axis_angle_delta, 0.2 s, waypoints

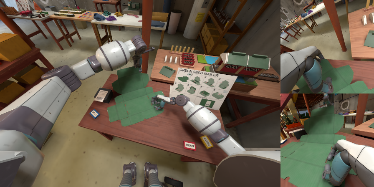R 524 -119 0, -26 58 -77, 91 42 1, 7, tips 26 39 131, 27 78 133, 8 54 91. L 759 16 211, -22 -7 -97, -91 -34 24, 37, tips 23 -21 139, 23 -103 142, 9 -52 91. Base. Head 0 54. Camera 120 0 744, 59 0 -81, 0 -100 0

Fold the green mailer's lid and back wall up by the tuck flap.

right position: -0.2 0.2 -0.8; rotation: 0.23 0.90 -0.36 0.3; gripper: 1.1; thumb: -0.1 -0.2 0.2; index: -0.1 0.3 0.2; middle: 0.0 0.0 -0.1
left position: -3.9 -1.6 2.5; rotation: -0.43 0.82 -0.38 0.8; gripper: 2.2; thumb: -0.1 0.0 0.0; index: 0.2 1.8 -0.5; middle: 0.0 -0.2 0.2
base: 0.0 0.0 0.0
head: -0.6 0.3
